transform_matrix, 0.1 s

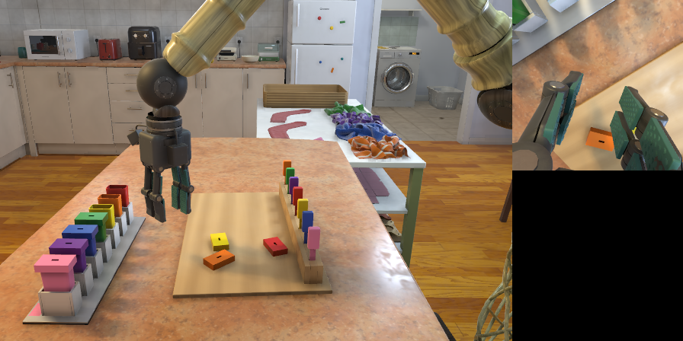R 726 -569 102, 1 0 -100, -100 -4 -1, 43. Base. Camera 1112 126 454, -62 -71 -34, -76 66 1
matrix: 0.040 -0.999 0.009 0.726 -0.999 -0.040 -0.002 -0.569 0.002 -0.009 -1.000 0.102; gripper: 0.043
base: 0.000 0.000 0.000

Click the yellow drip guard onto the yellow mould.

matrix: -0.117 -0.993 0.003 0.702 -0.993 0.117 0.003 -0.556 -0.004 -0.002 -1.000 0.089
